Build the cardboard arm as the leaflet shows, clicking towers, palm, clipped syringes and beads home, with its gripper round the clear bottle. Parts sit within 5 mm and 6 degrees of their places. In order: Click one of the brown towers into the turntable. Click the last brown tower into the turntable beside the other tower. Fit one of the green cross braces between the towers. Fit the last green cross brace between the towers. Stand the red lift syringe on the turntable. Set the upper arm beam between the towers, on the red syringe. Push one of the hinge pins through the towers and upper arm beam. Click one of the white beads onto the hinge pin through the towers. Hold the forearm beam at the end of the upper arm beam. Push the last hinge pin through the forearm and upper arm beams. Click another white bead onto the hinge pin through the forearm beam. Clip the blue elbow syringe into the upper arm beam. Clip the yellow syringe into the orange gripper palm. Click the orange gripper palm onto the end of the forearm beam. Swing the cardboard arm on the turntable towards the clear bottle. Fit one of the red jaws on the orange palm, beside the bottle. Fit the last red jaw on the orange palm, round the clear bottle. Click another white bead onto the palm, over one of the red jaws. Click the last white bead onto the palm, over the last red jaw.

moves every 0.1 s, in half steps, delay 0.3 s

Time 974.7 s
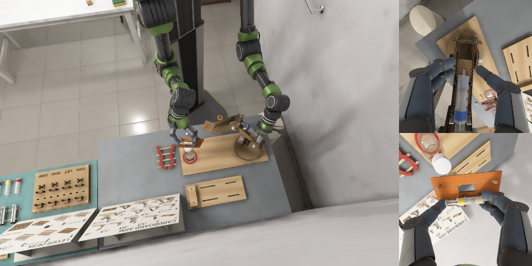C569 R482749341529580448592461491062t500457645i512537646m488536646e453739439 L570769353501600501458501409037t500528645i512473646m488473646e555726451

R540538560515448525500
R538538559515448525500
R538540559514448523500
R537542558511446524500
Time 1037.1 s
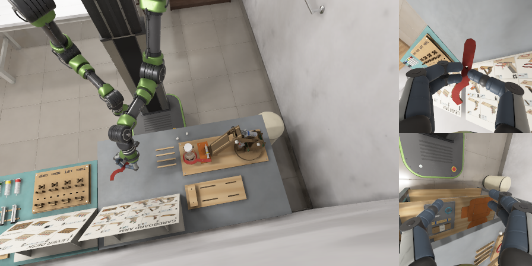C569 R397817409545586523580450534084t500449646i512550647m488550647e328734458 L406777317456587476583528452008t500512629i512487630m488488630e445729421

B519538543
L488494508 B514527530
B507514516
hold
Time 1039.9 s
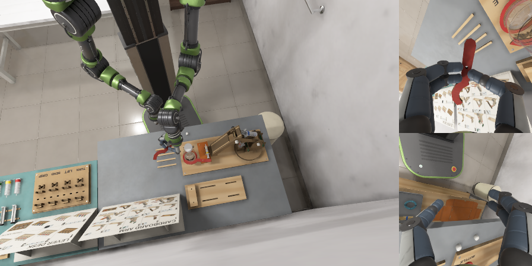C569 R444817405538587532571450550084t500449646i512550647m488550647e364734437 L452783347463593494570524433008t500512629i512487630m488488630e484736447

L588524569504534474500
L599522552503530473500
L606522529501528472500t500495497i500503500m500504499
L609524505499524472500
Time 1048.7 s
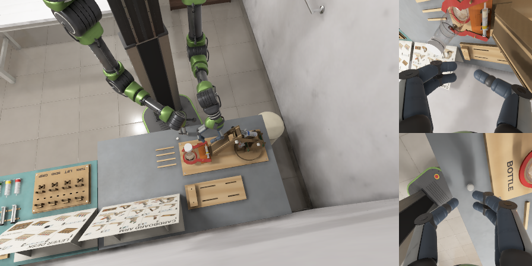C569 R471812382506600494490495401026t500478646i512521647m488521646e397739418 L504766344470575441595530491028t500523630i512478631m488478631e491739461

R501498499501508501500 L528462463476446541500
L528464463478446542500
R499498501 L529468465481446542500
L529470465481446542500
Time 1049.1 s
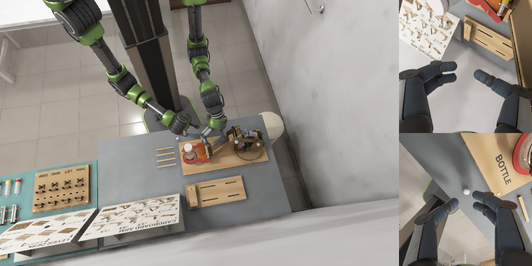C569 R475810379500600500465500406026t500478646i512521647m488521646e401738414 L510757336478557421582555517028t500523630i512478631m488478631e492739459

L531474466481446542500
L531478469479446543500
L531480472481446545500
L533484476482444543500
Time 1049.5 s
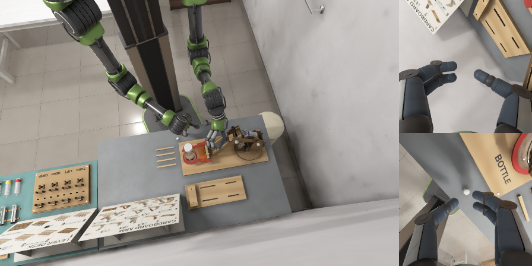C569 R475810379500600500465500406026t500478646i512521647m488521646e401738414 L515752329493543410557576532028t500523630i512478631m488478631e493738455

L534486480484444545500
L535488483484446545500
L535490488484446545500
L536492493484446545500
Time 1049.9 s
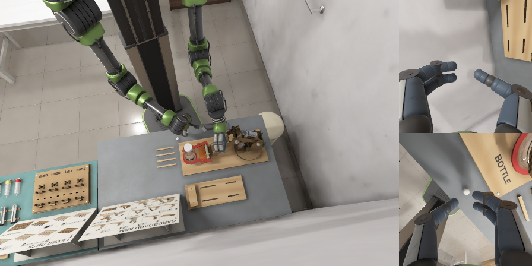C569 R475810379500600500465500406026t500478646i512521647m488521646e401738414 L522749324513534407524590536028t500523630i512478631m488478631e494738452

L540496498485444543500
L541498502485444543500
L543500506485444543500
L543500509485444543500
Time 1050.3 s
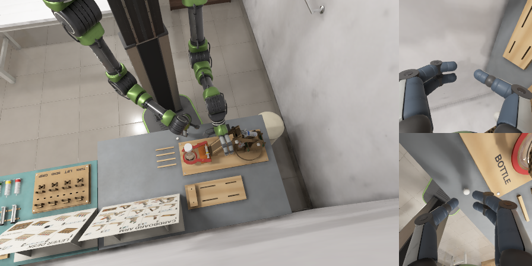C569 R475810379500600500465500406026t500478646i512521647m488521646e401738414 L528747323534531411488595529028t500523630i512478631m488478631e494737448

L545502513485444543500
L546504518486444542500
L548506522486442542500
L548508525486442542500
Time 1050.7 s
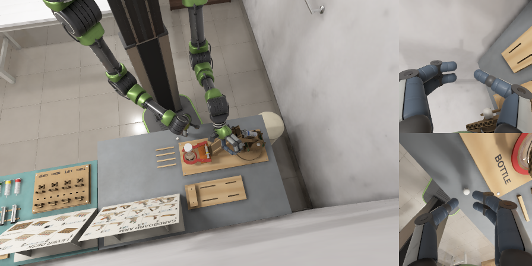C569 R474810379500600500465500406026t500478646i512521647m488521646e401738414 L536748324551534421461591514028t500523630i512478631m488478631e495736446

L551510527486442542500
L548510527488446540500
L532506521491462527500
L516504512495480514500
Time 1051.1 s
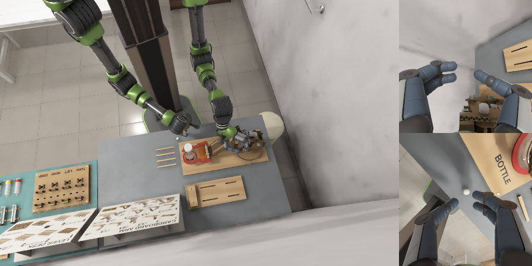C569 R474810379500600500465500406026t500478646i512521647m488521646e401738414 L545750328567545441437576486028t500523630i512478631m488478631e497735444

L503500506
hold
hold
hold
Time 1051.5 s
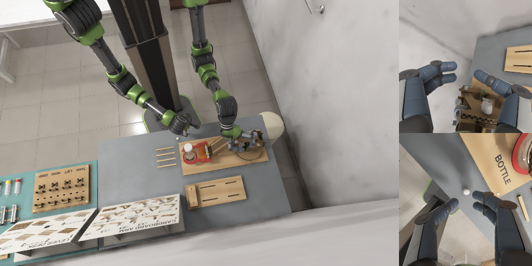C569 R475810379500600500465500406026t500478646i512521647m488521646e401738414 L550751331570551450431567472028t500523630i512478631m488478631e498735443

L518504513496480513500
L535510527491462527500
L550514534488448537500
L551518539488444540500
L553520540488442540500
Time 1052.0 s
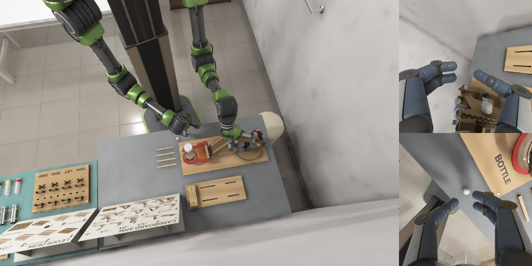C569 R474810379500600500465500406026t500478646i512521647m488521646e401738414 L551751332571553454431564467028t500523630i512478631m488478631e499735442

L553522543488440540500
L552524544488440540500
L552526547488440537500
L550530546488440537500
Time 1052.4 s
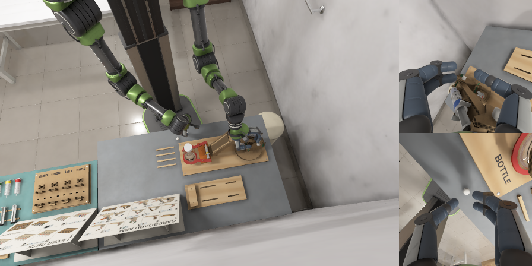C569 R475810379500600500465500406026t500478646i512521647m488521646e401738414 L560755339569567473433544440028t500523630i512478631m488478631e502734441

L550534549489442539500
L549536550488442540500
L548540552488440540500
L545542552489440539500
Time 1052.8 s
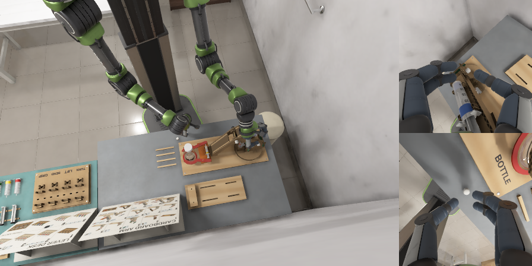C569 R475810379500600500465500406026t500478646i512521647m488521646e401738414 L569761347558581490451525417028t500523630i512478631m488478631e506733440

L542544549490444537500
L529530537493460526500
L514516521
hold
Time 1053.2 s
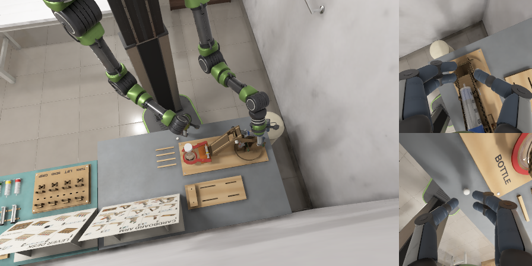C569 R475810379500600500465500406026t500478646i512521647m488521646e401738414 L577768355538592502479510403028t500523630i512478631m488478631e511732441

hold
hold
hold
hold
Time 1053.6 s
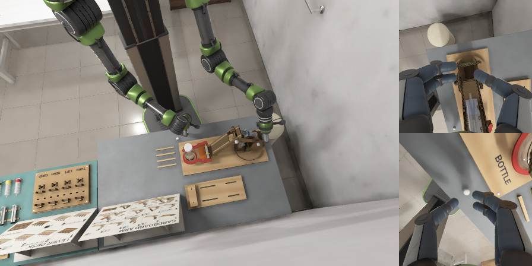C569 R475810379500600500465500406026t500478646i512521647m488521646e401738414 L580771359530595504491507401028t500523630i512478631m488478631e512732441

R500522500
R500542500
R500552500
R500546500
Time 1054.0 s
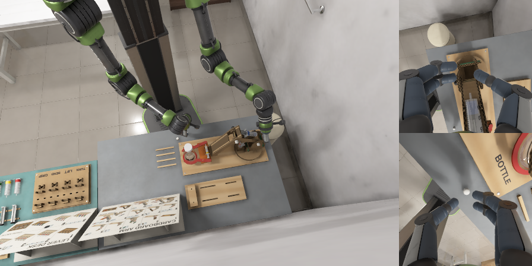C569 R475811379500600500465500406026t500478646i512521647m488521646e401738414 L580771359530595504491507401028t500523630i512478631m488478631e512732441

R497538500
R496528502
R497516500
R499506501
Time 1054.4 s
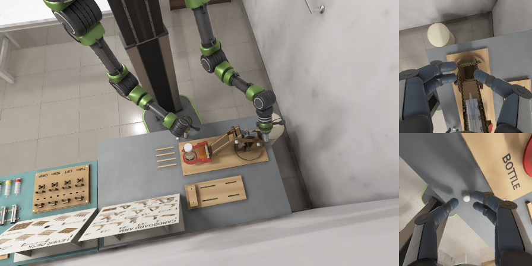C569 R475819379500600500465500406026t500478646i512521647m488521646e403738412 L580771359530595504491507401028t500523630i512478631m488478631e512732441

hold
hold
hold
Rt500499500
hold
